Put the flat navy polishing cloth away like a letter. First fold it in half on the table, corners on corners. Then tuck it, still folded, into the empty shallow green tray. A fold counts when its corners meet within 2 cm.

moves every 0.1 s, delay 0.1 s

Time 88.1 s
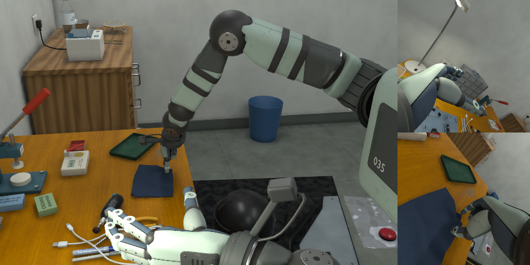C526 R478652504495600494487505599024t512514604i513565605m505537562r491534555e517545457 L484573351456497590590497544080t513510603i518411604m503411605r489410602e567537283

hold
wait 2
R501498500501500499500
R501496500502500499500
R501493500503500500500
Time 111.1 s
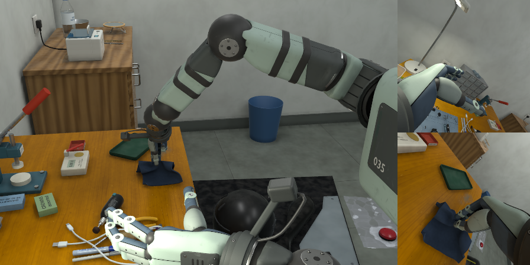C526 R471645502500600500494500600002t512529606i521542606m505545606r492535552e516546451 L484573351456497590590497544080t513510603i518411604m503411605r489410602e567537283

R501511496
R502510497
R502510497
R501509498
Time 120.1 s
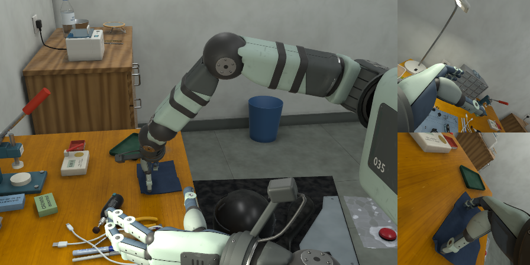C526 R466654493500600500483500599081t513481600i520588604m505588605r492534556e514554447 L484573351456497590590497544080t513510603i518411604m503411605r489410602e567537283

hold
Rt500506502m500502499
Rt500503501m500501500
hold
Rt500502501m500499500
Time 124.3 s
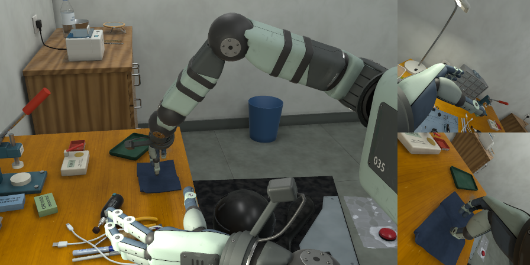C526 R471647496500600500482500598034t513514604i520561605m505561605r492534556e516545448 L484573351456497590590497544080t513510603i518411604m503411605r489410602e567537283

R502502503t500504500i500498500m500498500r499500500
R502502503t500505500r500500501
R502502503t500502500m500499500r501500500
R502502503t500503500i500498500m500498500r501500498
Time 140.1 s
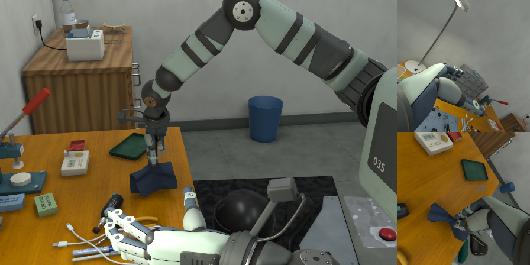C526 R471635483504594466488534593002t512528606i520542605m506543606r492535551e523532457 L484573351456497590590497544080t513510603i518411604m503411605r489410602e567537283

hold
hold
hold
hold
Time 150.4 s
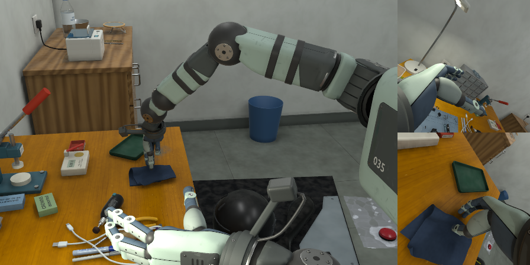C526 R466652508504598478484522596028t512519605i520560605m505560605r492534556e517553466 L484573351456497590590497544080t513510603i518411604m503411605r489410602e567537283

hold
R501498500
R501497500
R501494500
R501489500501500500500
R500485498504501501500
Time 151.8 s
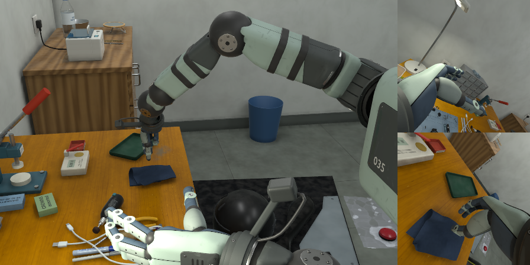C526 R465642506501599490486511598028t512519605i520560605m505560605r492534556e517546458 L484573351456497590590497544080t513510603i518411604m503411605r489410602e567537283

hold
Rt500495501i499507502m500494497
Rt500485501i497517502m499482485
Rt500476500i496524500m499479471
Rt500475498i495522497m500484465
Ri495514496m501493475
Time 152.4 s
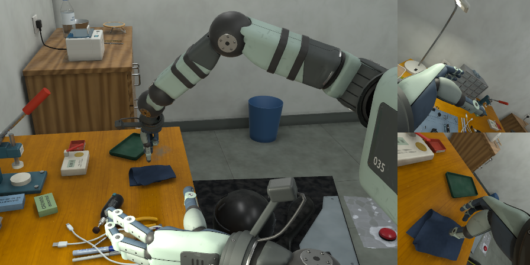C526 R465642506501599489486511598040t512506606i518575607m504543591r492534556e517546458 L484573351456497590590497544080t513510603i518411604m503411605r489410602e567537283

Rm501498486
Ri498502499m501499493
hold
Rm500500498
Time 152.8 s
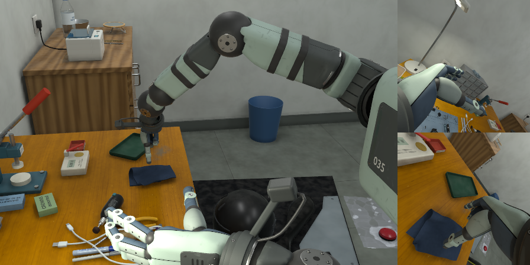C526 R465642506501599489486511598059t512490603i513586605m505537564r492534556e517546458 L484573351456497590590497544080t513510603i518411604m503411605r489410602e567537283

hold
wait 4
R501499497502501500500t500507501i500497501
R500500492504502501500t500510501i500494501
R500501485506503502500t500513501i500491501
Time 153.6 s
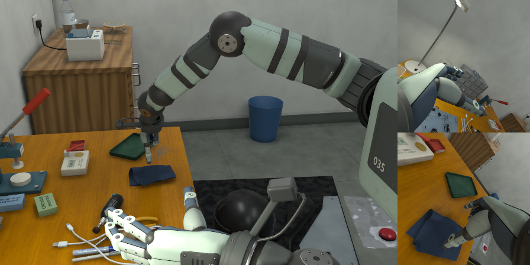C526 R465642506501600491487510599058t512491603i513587605m505536562r492534556e517546458 L484573351456497590590497544080t513510603i518411604m503411605r489410602e567537283

R500501480508505503500t500512500i500490500
R499501477510505504500t500512500i500494499
R499501476511505504500t500512500
R500502477510506504500t500512500i500497499
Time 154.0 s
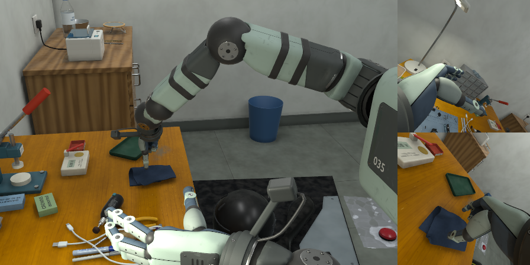C526 R464643498497600502493498600037t512506604i513574607m505536562r492534556e515548448 L484573351456497590590497544080t513510603i518411604m503411605r489410602e567537283

R500502478509506504500t500512500i500493499
R499504481508504503500t500509500i500490500
R499505484507504502500t500509500i500489500
R499505487506504502500t500502500i500489500
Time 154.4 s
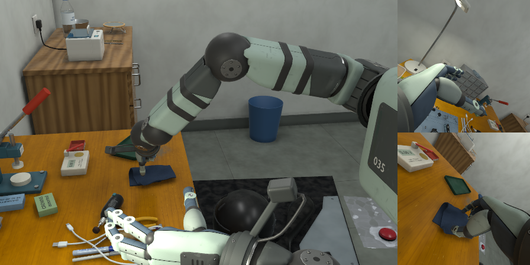C526 R463644490492598516501484599020t513519604i513567605m505536562r492534556e514553437 L484573351456497590590497544080t513510603i518411604m503411605r489410602e567537283

R499505489504503502500t500502500i500489500
R500504492503502501500t500502500i500495500
R500502494502501501500t500499500i500499500
Rt501511497i501490497m500500499r500500499
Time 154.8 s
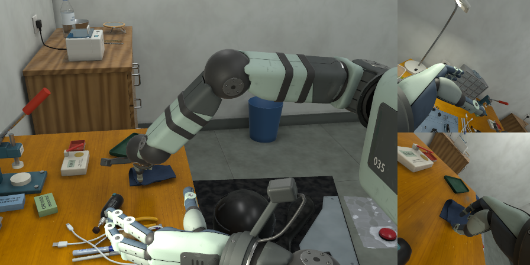C526 R462646485491597524506477597010t513523605i513555606m505536562r492534556e514559432 L484573351456497590590497544080t513510603i518411604m503411605r489410602e567537283

Rt500501500i500498500m500500501r499500500
Rt500505499i500495499m500501500
Rt501513495i502487495m500500498r500500498
Rt500498501i500502501m499500500r501500500
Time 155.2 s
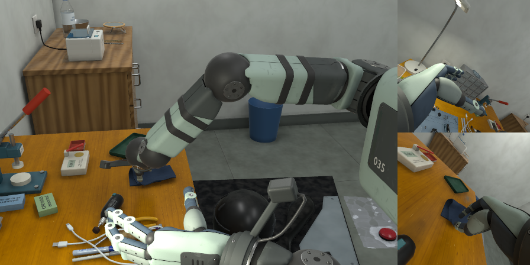C526 R462647484491596525506476597004t513527604i513552605m505537562r491534555e514560431 L484573351456497590590497544080t513510603i518411604m503411605r489410602e567537283

Rm500500501
Rr500500501
R501499502
hold
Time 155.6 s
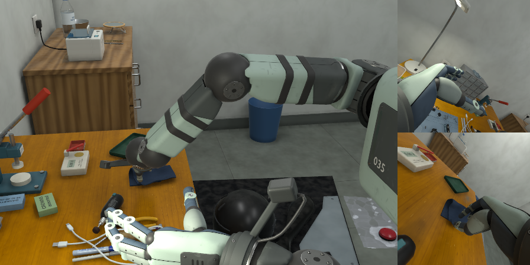C526 R462647484491596525506476597005t513527604i513552605m505537562r492534555e514560431 L484573351456497590590497544080t513510603i518411604m503411605r489410602e567537283

hold
R501500500
hold
R500501501500502500500
R500503502499504500500
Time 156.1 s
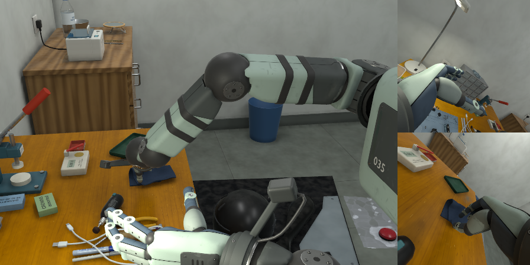C526 R462647484491596525506476597007t513525605i513553606m505537563r492534555e514560431 L484573351456497590590497544080t513510603i518411604m503411605r489410602e567537283

R500507503498507500500
R499510504498509500500
R499510505498508501500
R500508503498505501500
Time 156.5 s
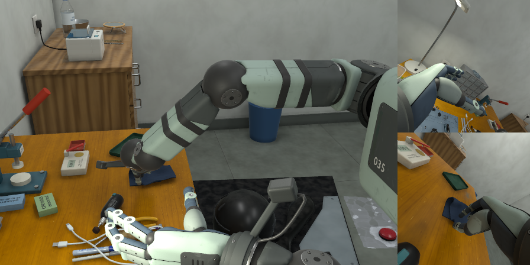C526 R461650485493597523515478596007t513525605i513553606m505537563r492534555e513565433 L484573351456497590590497544080t513510603i518411604m503411605r489410602e567537283

R501506501
R501505500
R501504501
R501503501
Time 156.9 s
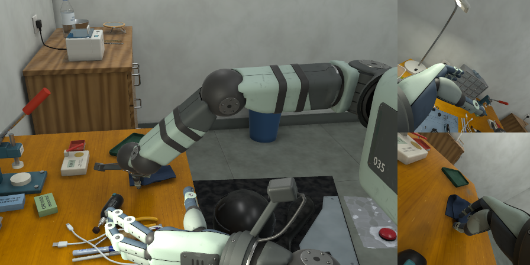C526 R461653486493597522520480596007t513525605i513553606m505537563r492534555e513569434 L484573351456497590590497544080t513510603i518411604m503411605r489410602e567537283

hold
R501501500
hold
hold
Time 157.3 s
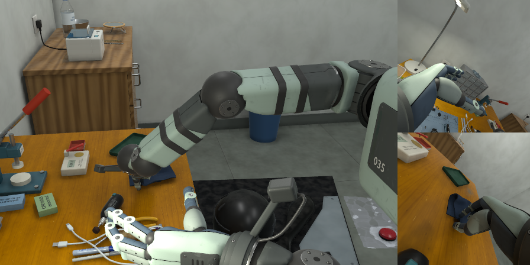C526 R461654486493597522520480596007t513525605i513553606m505537563r492534555e513570434 L484573351456497590590497544080t513510603i518411604m503411605r489410602e567537283

R502500502t500503500i500497500
R502500503t500506500i500494500
R502500503t500506500
R501500503t500506500i501493500
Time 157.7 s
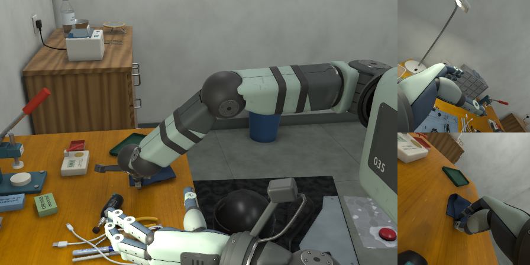C526 R461654486493597522520479596002t513529605i513550606m505537563r492534555e513570434 L484573351456497590590497544080t513510603i518411604m503411605r489410602e567537283

R501500503t500506499i501493499
Rt500506500i501493499
R501501502t500506500i501492498
R501501501t500506499i501497499
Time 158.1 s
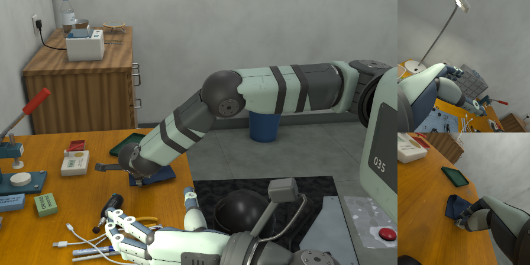C526 R461653487493597522520479596000t513533605i514546606m505537563r492534555e512570435 L485573351456497590590497544080t513510603i518411604m503411605r489410602e567537283

Rt500507499i501495499
Rt500508497i501493498m500500498r500500499
R501498501m500500497r500500498
R500496501
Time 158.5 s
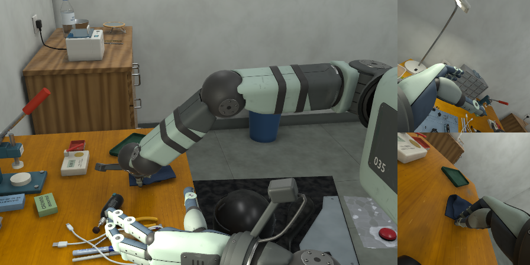C526 R461653487493597522520479596000t513533606i514545606m505537562r492534555e512569435 L484573351456497590590497544080t513510603i518411604m503411605r489410602e567537283

R499492502m500500498r500500498
R499489502i501493498m500500498r500501498
R500489502
R500492501
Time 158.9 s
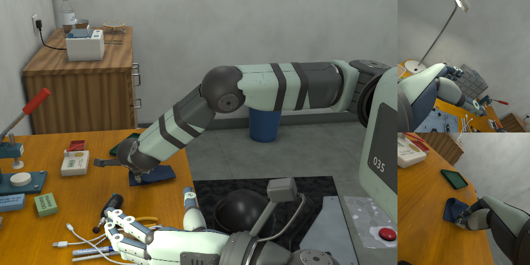C526 R461650488493597522520480596000t513533605i514544606m505537559r492534552e513567435 L484573351456497590590497544080t513510603i518411604m503411605r489410602e567537283

hold
hold
hold
R500498501
R498495502499499501500
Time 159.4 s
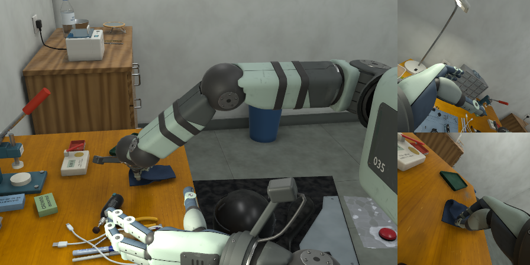C526 R460649488493597522520480596000t513533605i514544606m505537558r492535552e513566435 L484573351456497590590497544080t513510603i518411604m503411605r489410602e567537283

R496493502498497503500
R494491502497496504500
R493490502497496504500
R493490503498497503500
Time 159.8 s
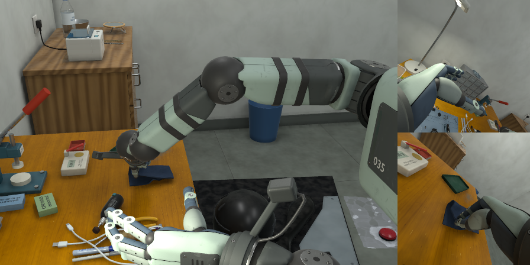C526 R458646488489598519517483597000t513533605i514544606m505537558r492535552e513562437 L484573351456497590590497544080t513510603i518411604m503411605r489410602e567537283

R495492502498497503500
R497495501
R499497501499499501500
hold
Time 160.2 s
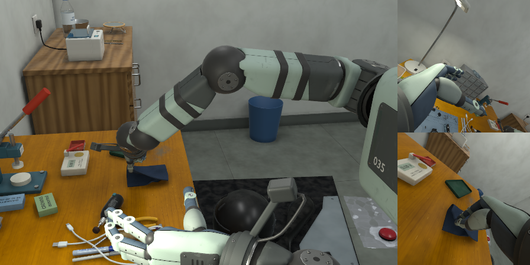C526 R455643489485597516514486598000t513533605i514544606m505537558r492535552e513558438 L484573351456497590590497544080t513510603i518411604m503411605r489410602e567537283

hold
hold
R500502500500502500500
R499505499500504500500
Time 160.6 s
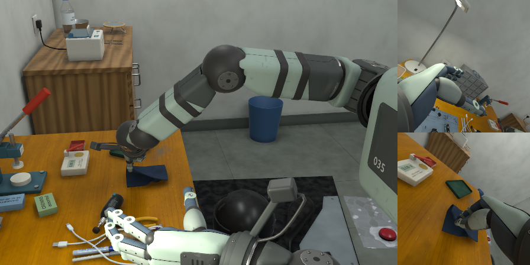C526 R455643489484598516514486598000t513533605i514544606m505537558r492535552e513558439 L484573351456497590590497544080t513510603i518411604m503411605r489410602e567537283

R498508498501505499500
R497510498501507499500
R497511498501508499500
R497511498501507499500
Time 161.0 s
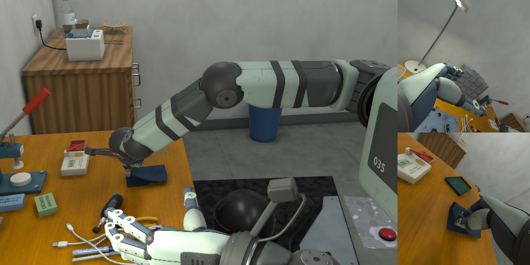C526 R454647488487598518522485596000t513533605i514544606m505537558r492535552e512566438 L484573351456497590590497544080t513510603i518411604m503411605r489410602e567537283

R499510498500506499500
R500508498500505499500
R501507499501505499500
R501507499501504499500
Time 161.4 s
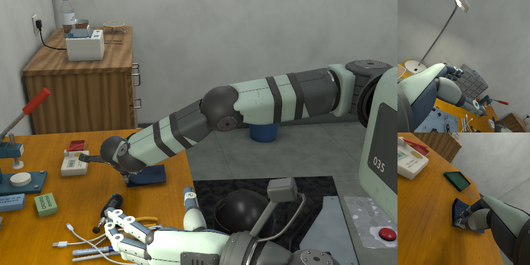C526 R452651487491598520531484594000t513533605i514544606m505537558r492535552e512578438 L484573351456497590590497544080t513510603i518411604m503411605r489410602e567537283

R501505499500503500500
R502503500500502500500
R502501500
R502500500500501500500
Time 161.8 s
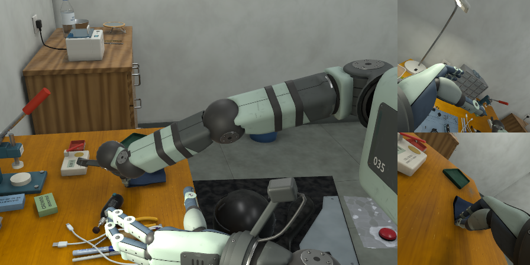C526 R452653487492597521534483592000t512533605i514544606m505537558r492535552e514586439 L484573351456497590590497544080t513510603i518411604m503411605r489410602e567537283

hold
hold
R502499500
R502497500t500503499i500498499m500500501r500500501
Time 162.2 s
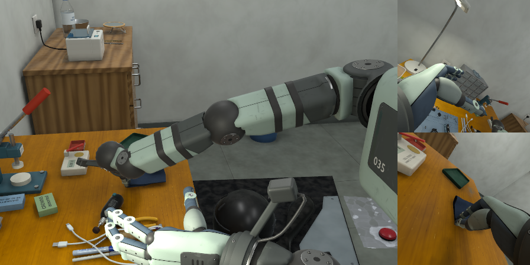C526 R452653487493597521535483592000t512533605i514544606m505537558r492535552e514587439 L484573351456497590590497544080t513510603i518411604m503411605r489410602e567537283

R502496501t500494499i499507500m500499503r500499502
R502495501t500489499i499513499m500500504r500499504
R502492502t501489499i499515499m500500503
R502489502500499500500
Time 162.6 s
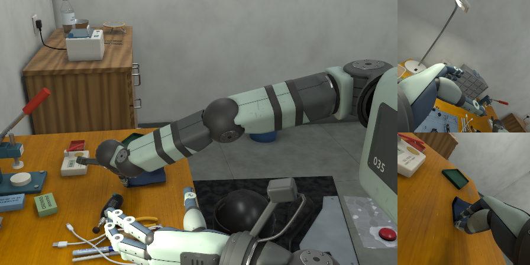C526 R452652487493597521535483592004t512527605i513550606m505537561r492534555e513585439 L484573351456497590590497544080t513510603i518411604m503411605r489410602e567537283

R504486505500496500500t500496500i499506500
R507484508500493500500i500501500
R509483509500491500500
R510486509500490500500i500499500
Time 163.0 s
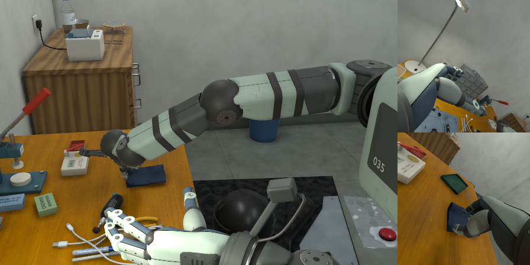C526 R454646489491598520528483594014t513521604i513558605m505537562r492534556e512575438 L484573351456497590590497544080t513510603i518411604m503411605r489410602e567537283

R507492506500493500500
R503497502500497500500
hold
hold
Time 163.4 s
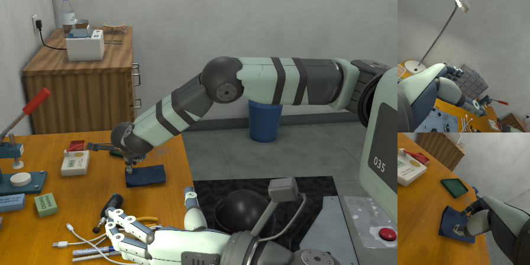C526 R456643491489598519520483597014t513520605i513558605m505537562r492534556e512564439 L484573351456497590590497544080t513510603i518411604m503411605r489410602e567537283

hold
Rt500497501i500505501m500500504
Rt500488502i500514502m499502518
Rt500477500i502523500m498520535
Rt500473498i506525498m499544538
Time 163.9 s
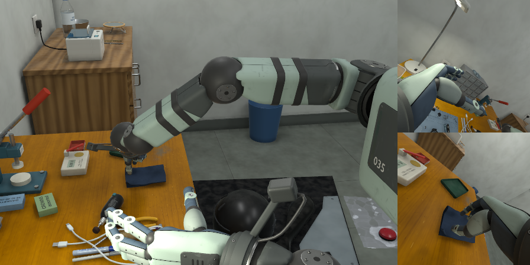C526 R455643491490598520520483596020t512517605i513563607m505536568r492534556e512564439 L484573351456497590590497544080t513510603i518411604m503411605r489410602e567537283

Rt500479497m500549525
Ri505510498m502533509
Ri503503499m502518500
hold
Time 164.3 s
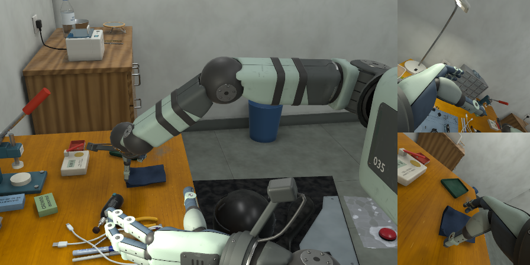C526 R455644491490598520520483596081t512491604i518588605m504583606r492534556e512564439 L484573351456497590590497544080t513510603i518411604m503411605r489410602e567537283

Rt500501501i501498501m500498500
R502500502500498500500t500505501i500495501m500492500
R503500503501496500500t500508501i500492501m500488500
R505499505502493500500t500511501i500490500m500488500
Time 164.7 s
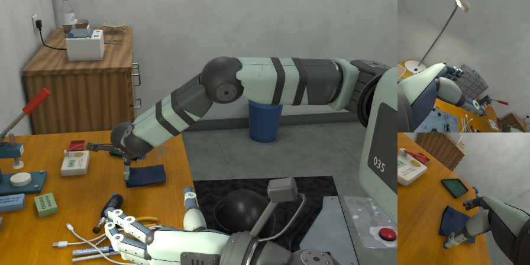C526 R456644491490598519519483597081t512490603i520587605m505585605r492534556e512563439 L484573351456497590590497544080t513510603i518411604m503411605r489410602e567537283

R506499506503491500500t500510501i500490500m500488500
R507499508503489501500i500489500m500489500
R507500509503488501500i500489500m500489500
R507499509503488500500t500503498i500489500m500489500e502491498
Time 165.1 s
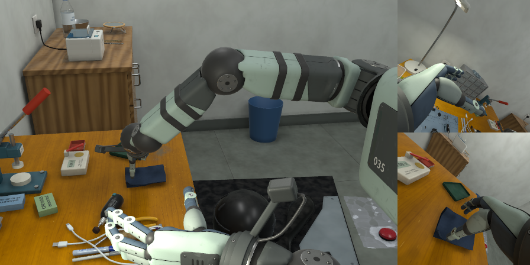C526 R457644494487597522506479598056t512503606i520574606m505570605r492534556e513558440 L484573351456497590590497544080t513510603i518411604m503411605r489410602e567537283

R507499508503488500500t500506499i500489500m500495500
R507499507503489500500t500509500i500495500m500496500
R507499508503490500500t500510500i500496500
R505500506502492500500t500507500i500499500m500499500
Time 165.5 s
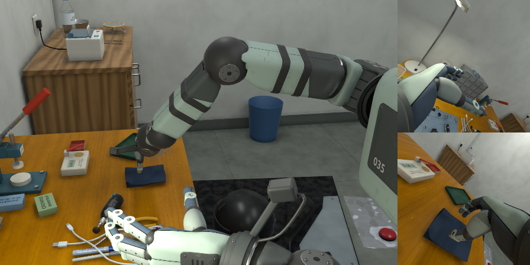C526 R460644497483596523489475596040t512509605i520561606m505561605r492534556e514554439 L484573351456497590590497544080t513510603i518411604m503411605r489410602e568537283

R503500504501495500500t501509499i499493499m500494499r500500499
R502499502t500501500i500499500m500499500r500500499
Rt500503500r500500499
Rr500500501
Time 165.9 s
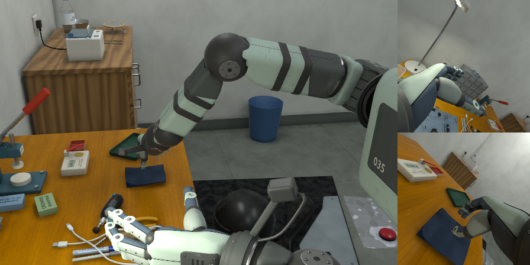C526 R461644499481595524481473594027t513518604i519557605m505557605r492534555e514553440 L484573351456497590590497544080t513510603i518411604m503411605r489410602e568537283

Rr500500501
R501500500500500501500m500501500
R498502499497500502500
R494505498492501503500
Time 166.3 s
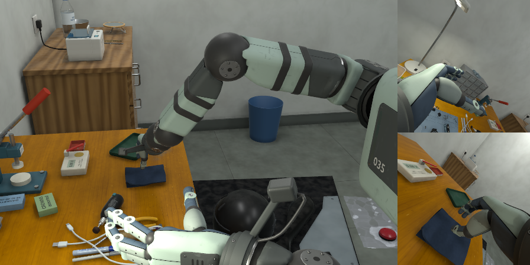C526 R461644499480595523481473594028t513518605i520559605m505559605r492534556e514553440 L484573351456497590590497544080t513510603i518411604m503411605r489410602e568537283

R491507497488503504500
R490509496487504504500
R489509495487503504500
R490509495488503504500
